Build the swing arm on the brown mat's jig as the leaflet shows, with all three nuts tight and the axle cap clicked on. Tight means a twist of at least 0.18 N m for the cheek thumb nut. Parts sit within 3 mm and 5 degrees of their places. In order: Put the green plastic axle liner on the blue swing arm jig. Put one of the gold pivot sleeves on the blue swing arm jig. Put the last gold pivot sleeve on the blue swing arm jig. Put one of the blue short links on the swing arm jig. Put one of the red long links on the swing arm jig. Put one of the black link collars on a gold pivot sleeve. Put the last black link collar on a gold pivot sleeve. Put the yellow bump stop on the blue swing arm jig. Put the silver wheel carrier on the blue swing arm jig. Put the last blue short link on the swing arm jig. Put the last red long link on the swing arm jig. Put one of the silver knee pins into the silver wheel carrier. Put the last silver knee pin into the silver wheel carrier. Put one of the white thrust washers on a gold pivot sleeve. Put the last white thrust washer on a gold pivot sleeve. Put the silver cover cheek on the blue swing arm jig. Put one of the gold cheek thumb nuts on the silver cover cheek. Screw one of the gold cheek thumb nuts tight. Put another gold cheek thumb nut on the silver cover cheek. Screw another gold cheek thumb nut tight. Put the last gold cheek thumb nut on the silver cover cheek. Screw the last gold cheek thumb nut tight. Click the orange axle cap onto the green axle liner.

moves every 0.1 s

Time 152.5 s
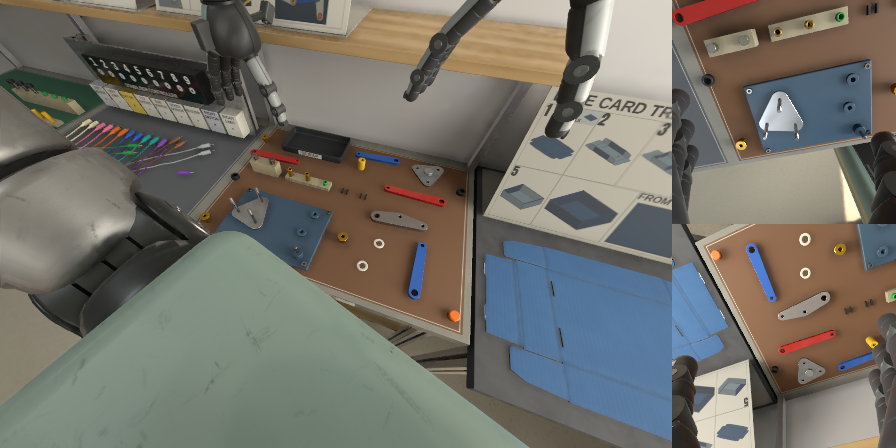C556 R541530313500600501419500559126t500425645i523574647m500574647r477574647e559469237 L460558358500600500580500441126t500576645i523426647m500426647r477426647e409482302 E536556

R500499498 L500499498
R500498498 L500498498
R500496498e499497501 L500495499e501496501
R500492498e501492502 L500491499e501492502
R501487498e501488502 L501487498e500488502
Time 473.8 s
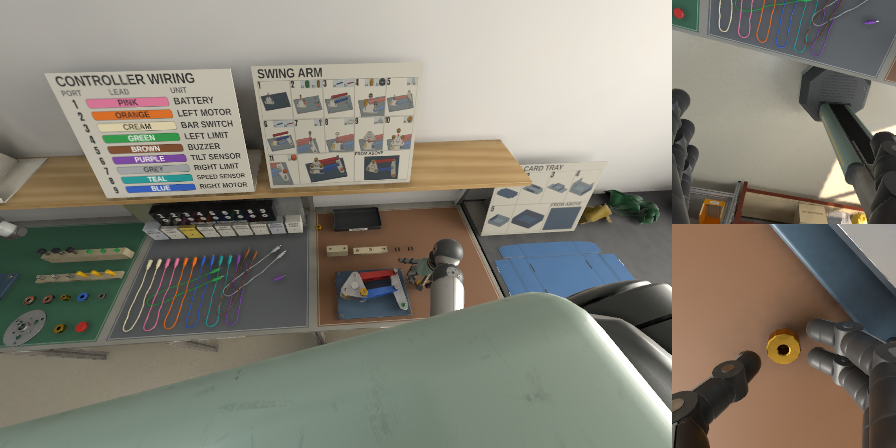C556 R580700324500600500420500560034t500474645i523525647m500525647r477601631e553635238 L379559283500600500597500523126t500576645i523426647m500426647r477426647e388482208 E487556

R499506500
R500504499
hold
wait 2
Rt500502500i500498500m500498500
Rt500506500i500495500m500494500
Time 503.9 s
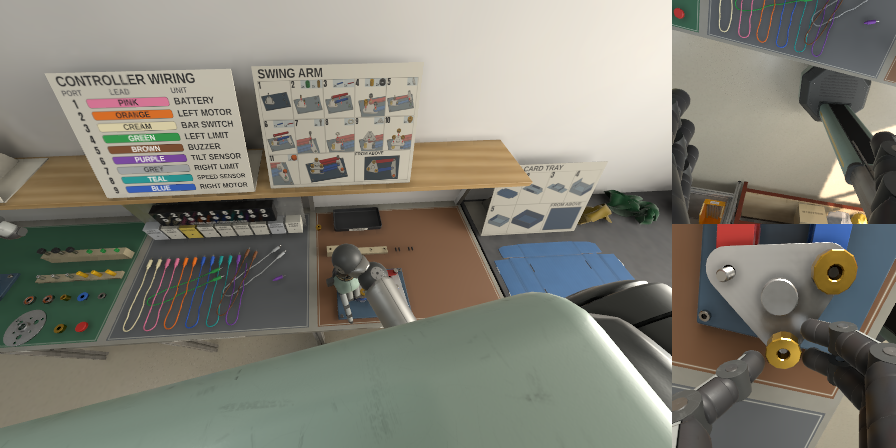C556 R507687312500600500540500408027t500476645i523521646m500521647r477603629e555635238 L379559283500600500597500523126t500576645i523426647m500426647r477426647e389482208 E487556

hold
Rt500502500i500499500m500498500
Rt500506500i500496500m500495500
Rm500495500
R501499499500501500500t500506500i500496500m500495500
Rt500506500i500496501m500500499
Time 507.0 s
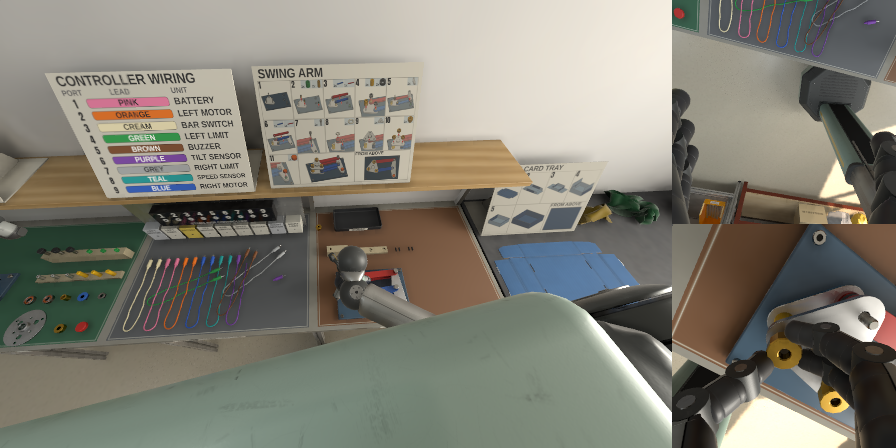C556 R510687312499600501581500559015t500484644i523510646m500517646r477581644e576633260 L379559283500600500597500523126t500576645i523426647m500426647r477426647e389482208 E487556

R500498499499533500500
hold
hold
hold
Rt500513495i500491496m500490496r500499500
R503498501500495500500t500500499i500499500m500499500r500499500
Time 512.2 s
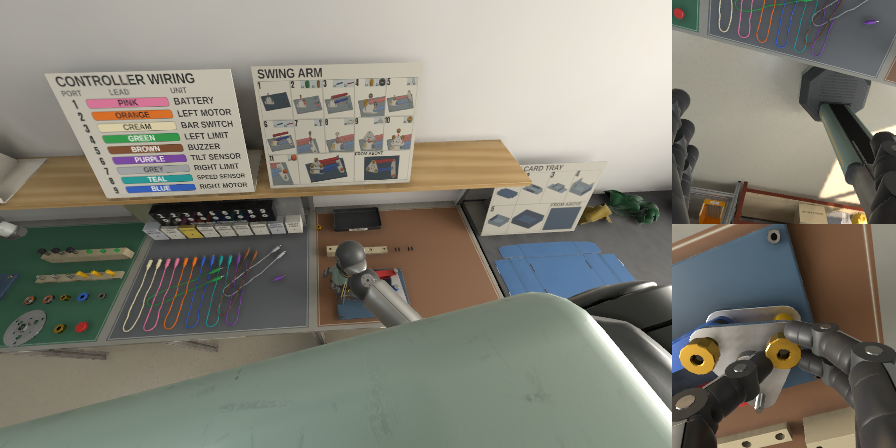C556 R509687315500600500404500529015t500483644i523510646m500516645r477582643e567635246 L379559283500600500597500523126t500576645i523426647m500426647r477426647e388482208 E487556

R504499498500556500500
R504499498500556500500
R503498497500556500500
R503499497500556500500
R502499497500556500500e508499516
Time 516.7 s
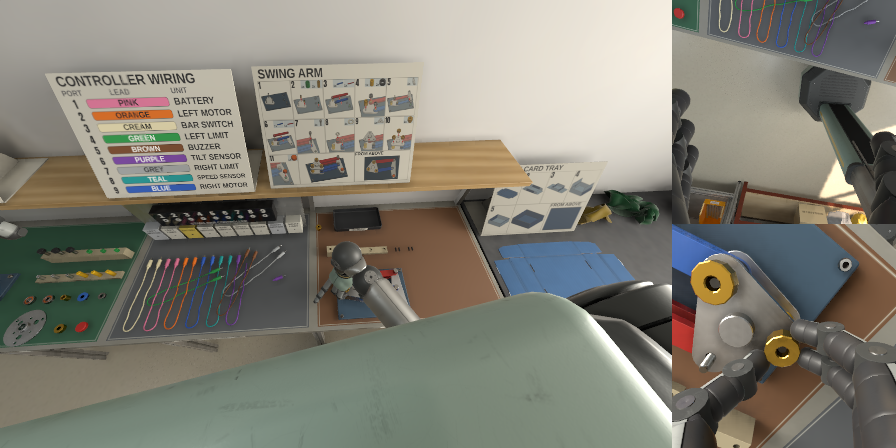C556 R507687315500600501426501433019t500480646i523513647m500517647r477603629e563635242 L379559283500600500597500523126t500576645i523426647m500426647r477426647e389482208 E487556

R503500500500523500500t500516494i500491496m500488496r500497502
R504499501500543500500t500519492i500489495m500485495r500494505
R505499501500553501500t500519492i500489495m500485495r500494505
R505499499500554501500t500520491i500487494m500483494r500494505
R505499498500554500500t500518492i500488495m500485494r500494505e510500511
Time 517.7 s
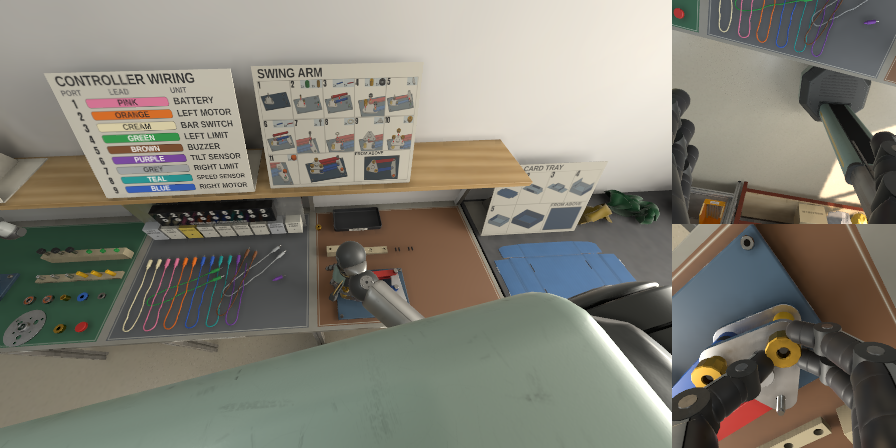C556 R510687315500600501412500548014t500484644i523511646m500516647r477588640e569635248 L379559283500600500597500523126t500576645i523426647m500426647r477426647e388482208 E487556

Rt500517492i500489495m500485494r500498501
Rt500506498i500496499m500495499r500503499
Rt500499500i500501500m500501500r500504498
hold
Ri500501500m500501500
Rt500500499i500501500m500501500
Rt500498500i500503500m500503500
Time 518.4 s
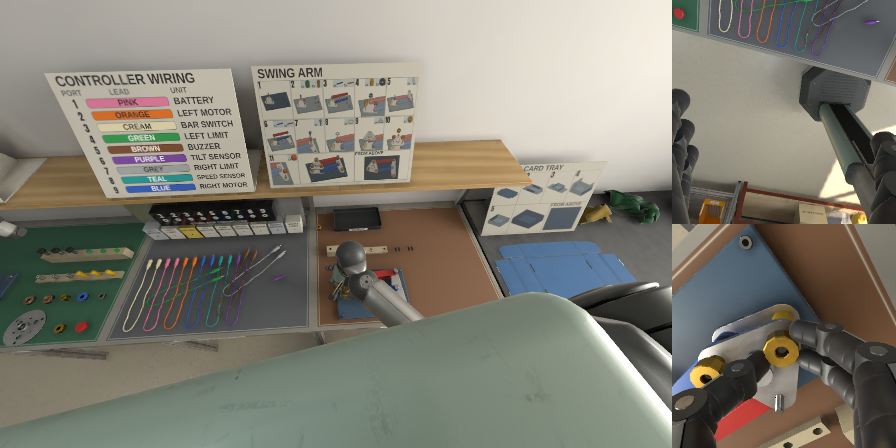C556 R510687315500600501412500548019t500481645i523513646m500517647r477589640e569635248 L379559283500600500597500523126t500576645i523426647m500426647r477426647e388482208 E487556

Rt500494500i500509500m500506500r500504497
Rt500492500i500512500
Ri500508500r500510492
Rt500498500i500503500r500511492
Rr500509493
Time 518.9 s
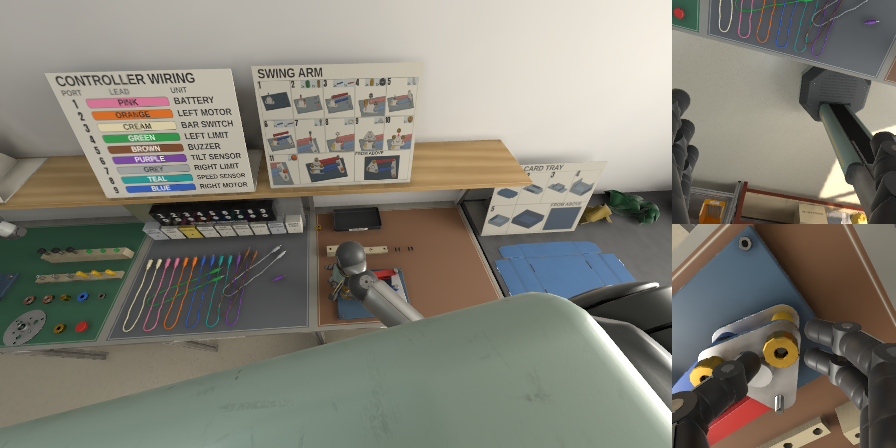C556 R510687315500600501412500548032t500473645i523524646m500523647r477594636e569635248 L379559283500600500597500523126t500576645i523426647m500426647r477426647e389482208 E487556

Rr500504496
Rt500501500r500505496
hold
hold
Rt500504500i500497500m500496500
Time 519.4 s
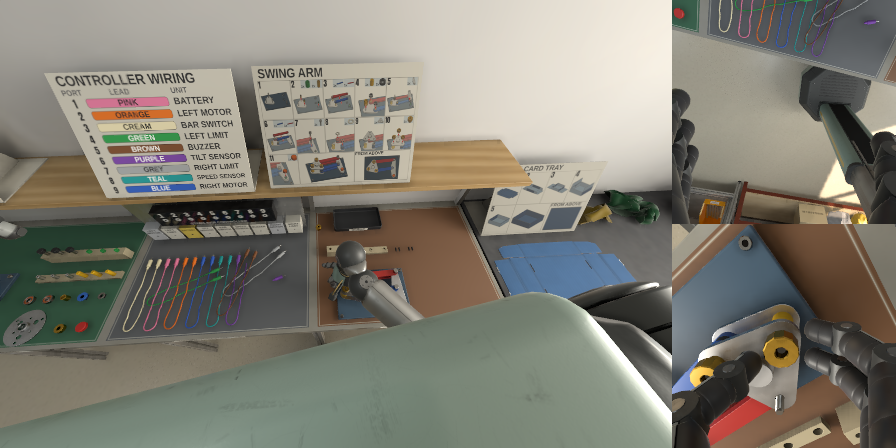C556 R510687315500600501412500548031t500475645i523524646m500523647r477602630e569635248 L379559283500600500597500523126t500576645i523426647m500426647r477426647e389482208 E487556

Rt500505500i500495500m500494500
R501499499500501500500t500505500m500494500
Rt500505500i500495500m500494499
Rt500505500i500495500m500494499
R501500499500501501500t500501500m500494500
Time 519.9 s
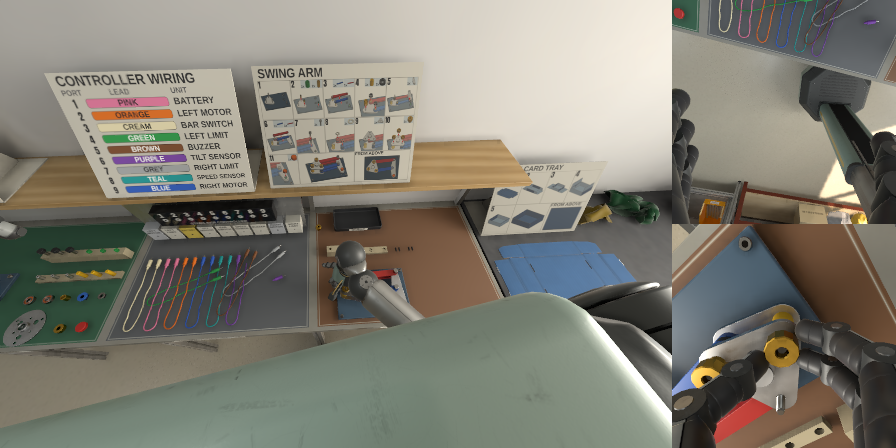C556 R510687315500600501413500549018t500480645i523516646m500516647r477602629e569635248 L379559283500600500597500523126t500576645i523426647m500426647r477426647e389482208 E487556

Ri500495500m500499500
Ri500495500
Ri500495500m500500499
R502500499500501500500i500495500
Rt500506498i500497499m500494498r500499500
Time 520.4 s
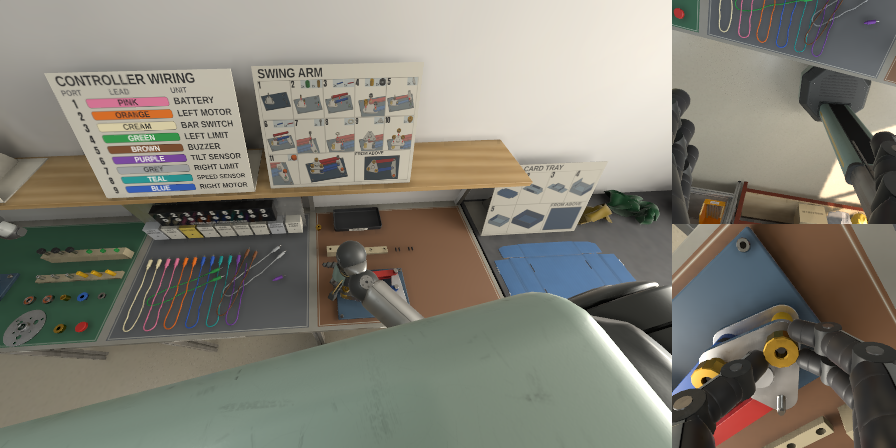C556 R510687315500600501414499550019t500479645i523512647m500517647r477602629e569635247 L379559283500600500597500523126t500576645i523426647m500426647r477426647e389482208 E487556

R502499499500504500500t500514495i500491496m500488496r500497503
R502499498500519500500t500518493i500488494m500485495r500494505
R503499498500535500500r500494505
R503499497500542500500t500517493i500488495m500484494r500492506
R502499497500541500500t500515494i500490496m500485495r500494504
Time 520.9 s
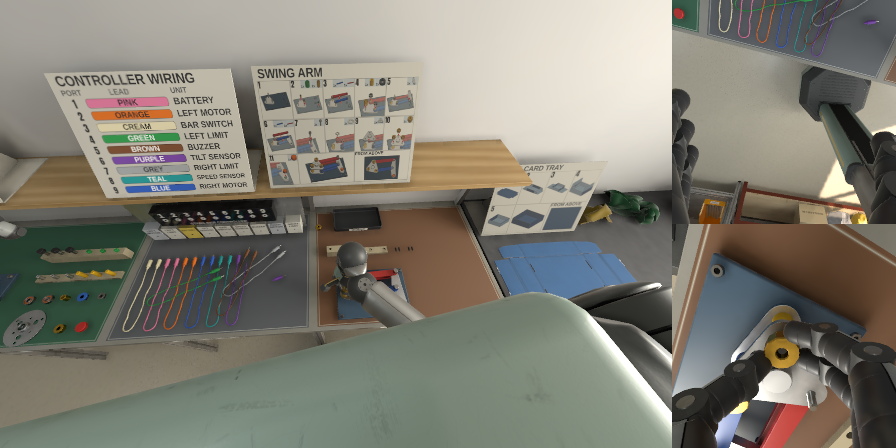C556 R511687314500600501450499586015t500482645i523509645m500515647r477591639e571635250 L379559283500600500597500523126t500576645i523426647m500426647r477426647e388482208 E487556

R502499498500526500500t500516493m500484494r500497502
Rt500519492i500490496m500482493
R501499500500502500500t500521490i500488494m500480491
Rt500522490i500487494m500479491
hold
Rt500517493i500491496m500484494r500502499
Rt500506498i500497499m500494498r500501500
Rt500499500i500501500m500501500
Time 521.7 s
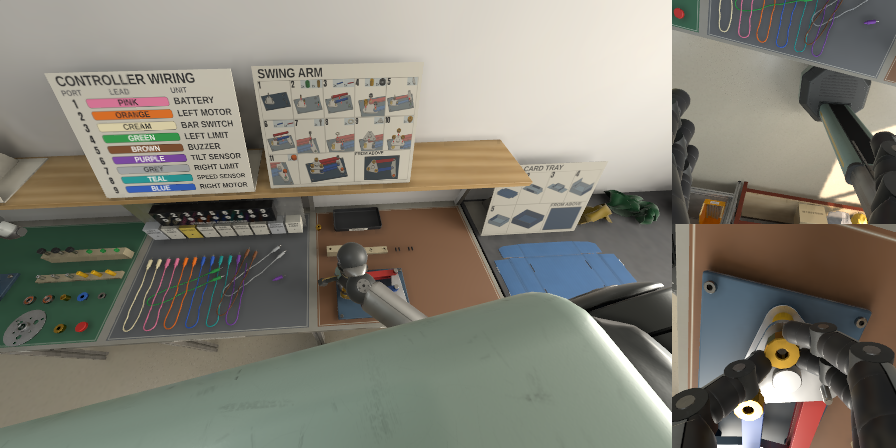C556 R511687314500600501463499593016t500482645i523509646m500516647r477587642e572635251 L379559283500600500597500523126t500576645i523426647m500426647r477426647e389482208 E487556

hold
Ri500501500
Rt500500499i500501500m500500499
Rt500498500i500504500m500503500r500502499
Rt500494499i500512500m500507499r500507495
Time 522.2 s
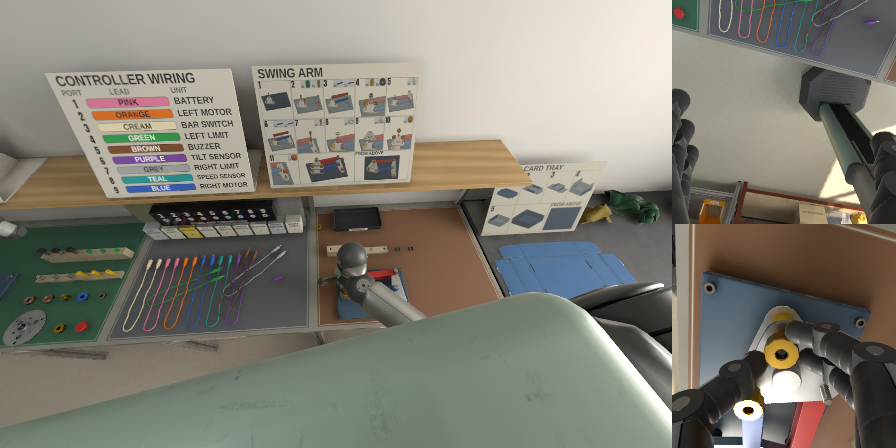C556 R511687314500600501464499593023t500478645i523512646m500519647r477586642e572635251 L379559283500600500597500523126t500576645i523426647m500426647r477426647e389482208 E487556

Rt500492500i500516501r500506496
Rt500494500m500504500r500510492
Rt500498500i500505500r500509493
Rt500501500r500509493
Rt500502500i500499500r500507494
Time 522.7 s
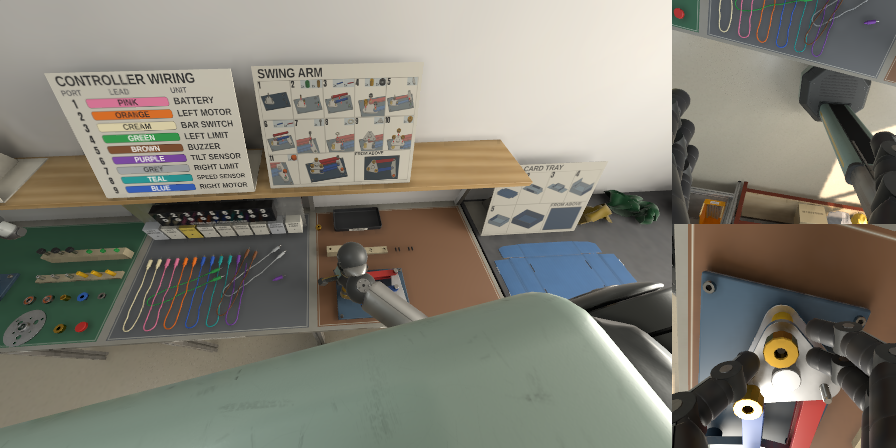C556 R511687314500600501464499593033t500473645i523524646m500524647r477600632e572635251 L379559283500600500597500523126t500576645i523426647m500426647r477426647e389482208 E487556

Rt500502500
hold
R502498499
R502491499r500502498e504499507
R501485499e506498511
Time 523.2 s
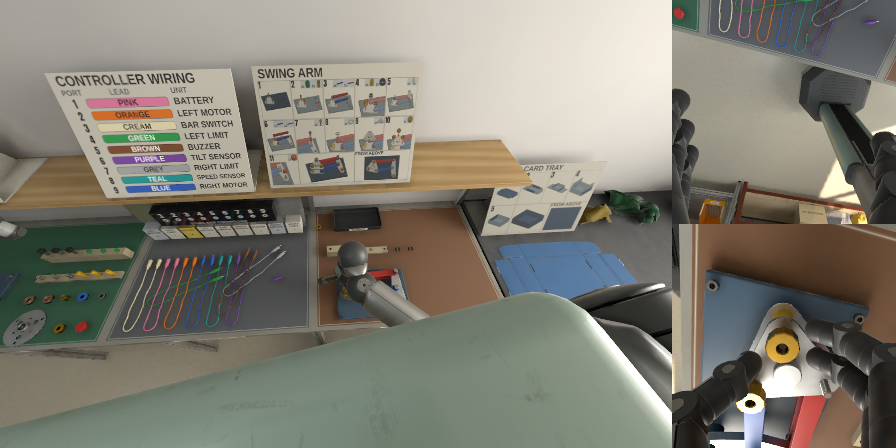C556 R511684314500600501464499593032t500474645i523524646m500524647r477598634e573634253 L379559283500600500597500523126t500576645i523426647m500426647r477426647e389482208 E487556

R501489500e504499508
R501496499r500505495e500500503 L502499499
Re499500501
hold
B500501501
B498505511
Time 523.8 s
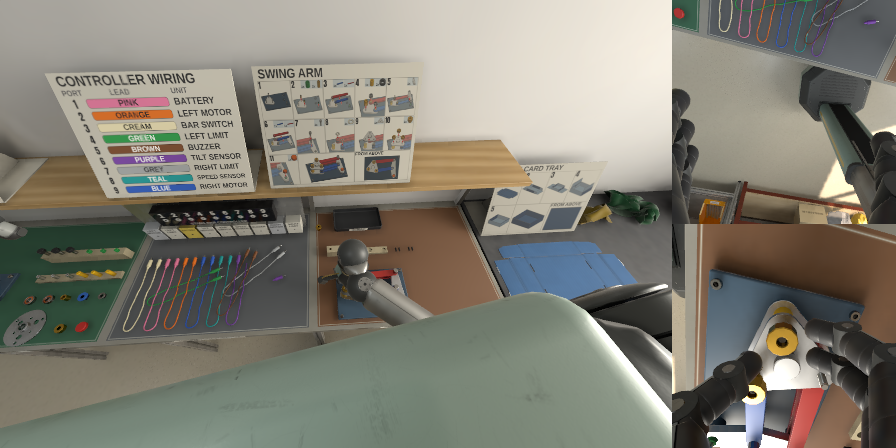C556 R511683314500600501464499593032t500475645i523524646m500524647r477598633e574634254 L379559283500600500597500523126t500576645i523426647m500426647r477426647e388482208 E487556

B495512528
B492518545
B490522554
B490523554
B492519544
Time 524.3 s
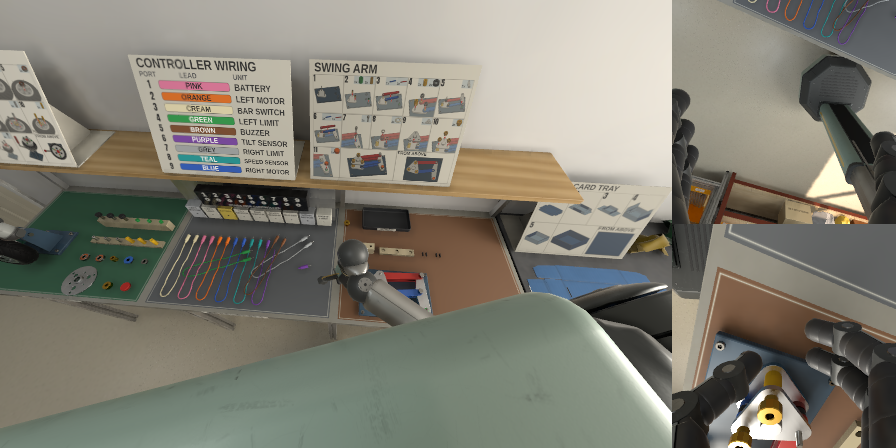C556 R511682314500600501464499593032t500475645i523524646m500524647r477598633e575634254 L379559283500600500597500523126t500576645i523426647m500426647r477426647e389482207 E487556

B495512528
hold
hold
hold
hold
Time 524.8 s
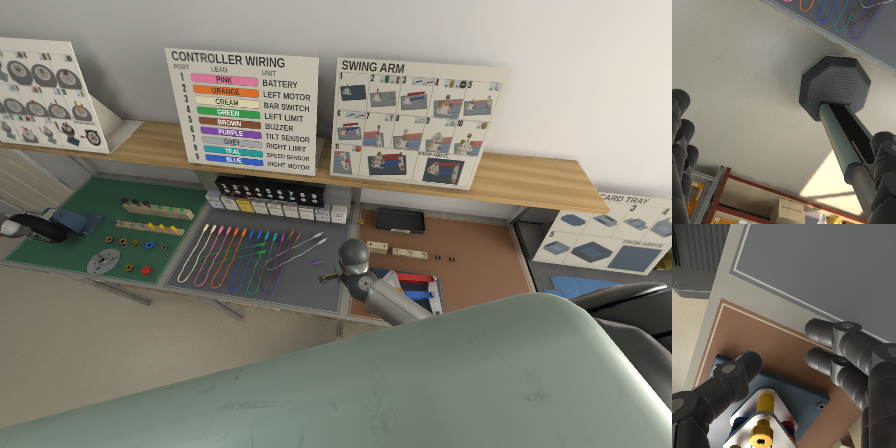C556 R511683314500600501464499593032t500475645i523524646m500524647r477598633e574634254 L379558283500600499597500522126t500576645i523426647m500426647r477426647e388482208 E487556

hold
hold
hold
hold
hold
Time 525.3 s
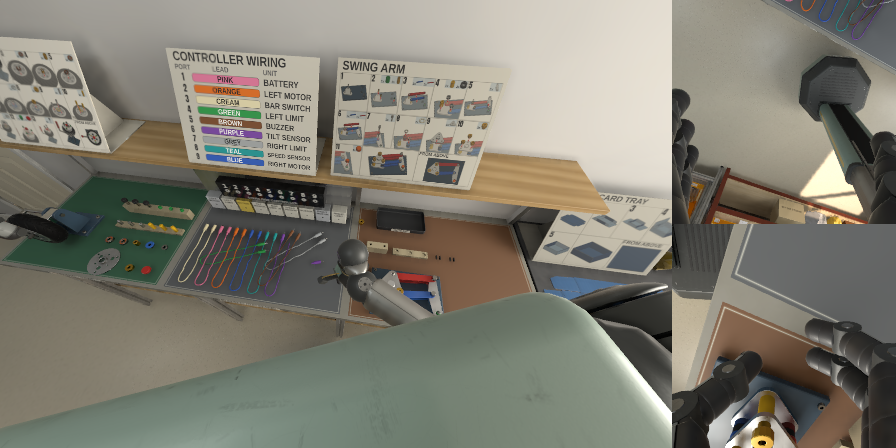C556 R511683314500600501464499593032t500475645i523524646m500524647r477598633e575634255 L379559283500600500597500523126t500576645i523426647m500426647r477426647e389482208 E487556

hold
R504503518503485500500t500499500i500501500m500501500
R507507537506469500500
R510510548507460499500
R512511554508456498500
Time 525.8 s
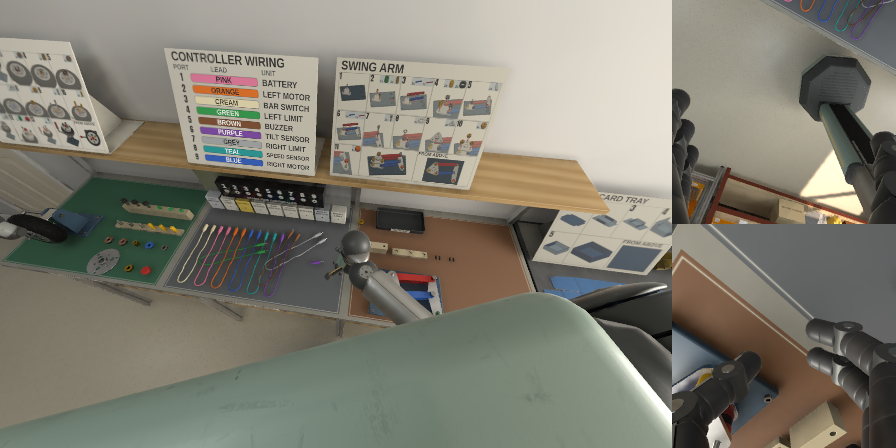C556 R513685328499600507431494573033t500474645i523525646m500525647r477598633e568635254 L379559283500600500597500523126t500576645i523426647m500426647r477426647e388482208 E487556

R512511556509455497500
R512511556509455495500
R512512555509457494500
R512512553509461494500
R510512545508473494500
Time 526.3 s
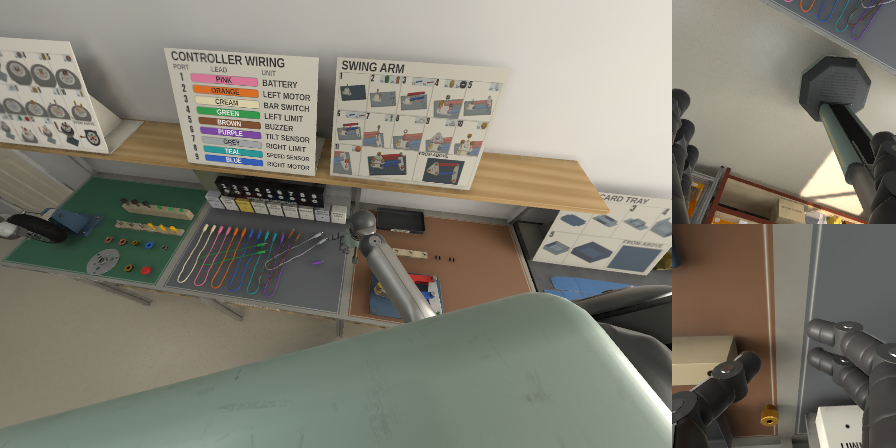C556 R519692358497598521400497499033t500474645i523525646m500525647r477598633e557635263 L379559283500600500597500523126t500576645i523426647m500426647r477426647e388482207 E487556

R507511534507487495500
R505506518504496498500
R502501504502499500500
R501499499
hold
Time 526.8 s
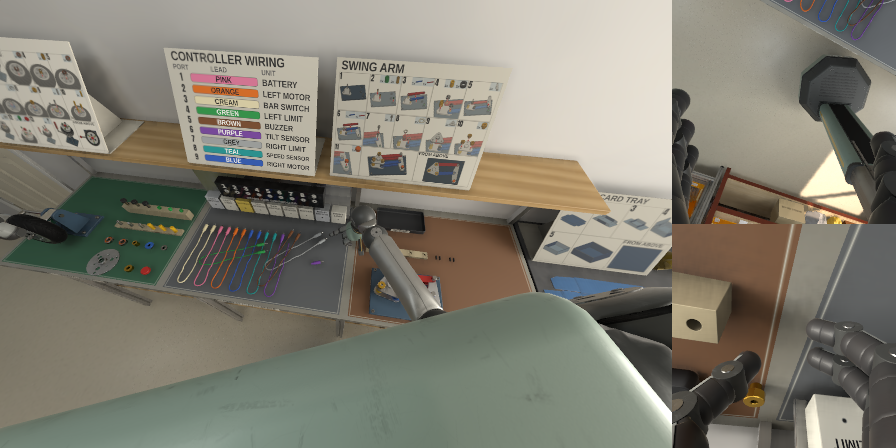C556 R521695368499596527401502487033t500474645i523525646m500525647r477598633e558634269 L379559283500600500597500523126t500576645i523426647m500426647r477426647e388482207 E487556

R501499500500500500500
R501499500 L501501500
Re498505500 L501504500e500505502
R501499499e499510500 L502508499e500509501
Re500513500 L502510498e501512501
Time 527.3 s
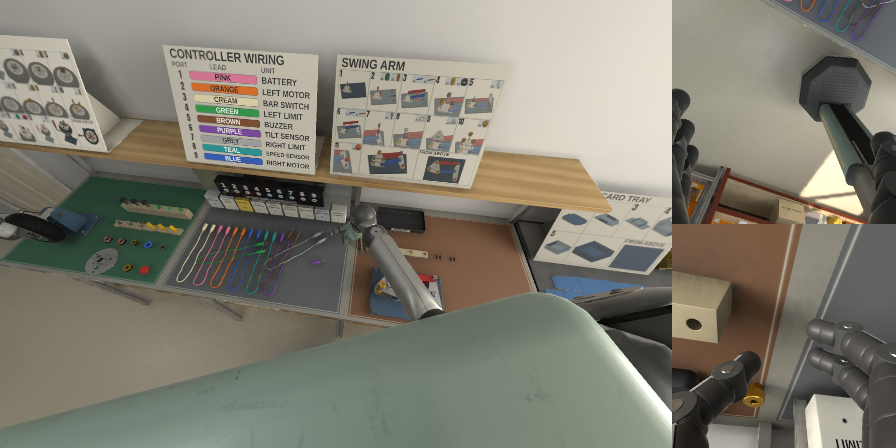C556 R521693368499596526401502487033t500474645i523525646m500525647r477598633e558634269 L379559283500600500597500523126t500576645i523426647m500426647r477426647e388482207 E487556

Re500514501 L502512498e500514501
Re500517502 L502515499e500516502
R501498500e500518502 L502518499e500518502
Re499519503 L501519499e500519502
R501499500e499520503 L501519499e500520501
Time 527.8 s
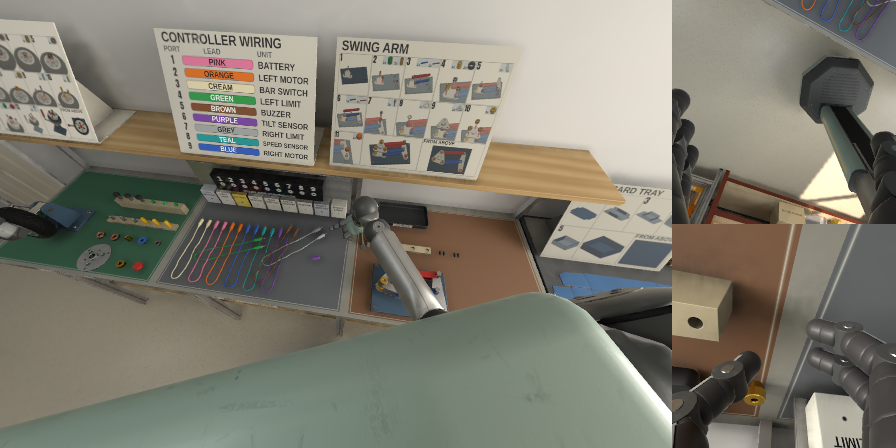C556 R521683368499596527401502487033t500474645i523525646m500525647r477598633e558634269 L379559283500600500597500523126t500576645i523426647m500426647r477426647e388483207 E487556

Re499520503 L501519499e500520502
Re499519504 L502518499e500520502
Re499518504 L502517499e500518502
R501500500e499515504 L502515499e501516501
Re499513504 L502512499e500513501
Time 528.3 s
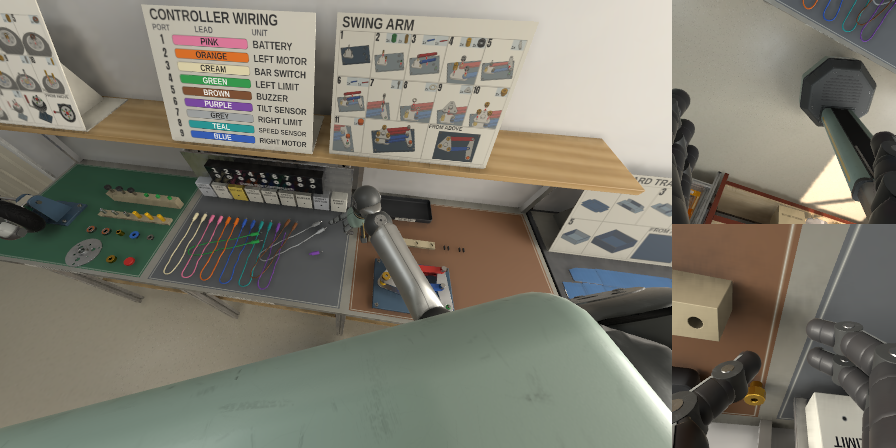C556 R521673368499596527401502487033t500474645i523525646m500525647r477598633e558633270 L379559283500600500597500523126t500576645i523426647m500426647r477426647e388482207 E487556

R501500499e499510503 L502509499e500510501
Re499507502 L501507499e500507502
hold
hold
R502500502501497500500
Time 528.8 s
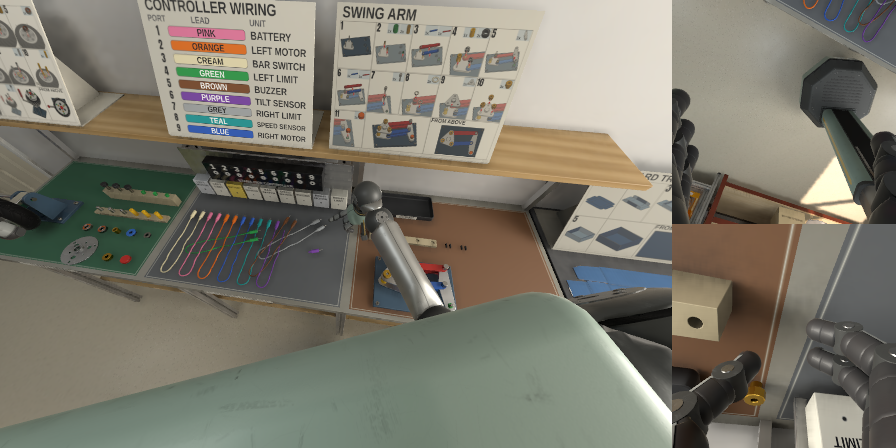C556 R521670368499596527401502487033t500474645i523525646m500525647r477598633e557633271 L379559283500600500597500523126t500576645i523426647m500426647r477426647e389482207 E487556

R506500512504484497500
R511500523507470494500
R513500531510460491500
R514500534512456489500
R514500533511457488500
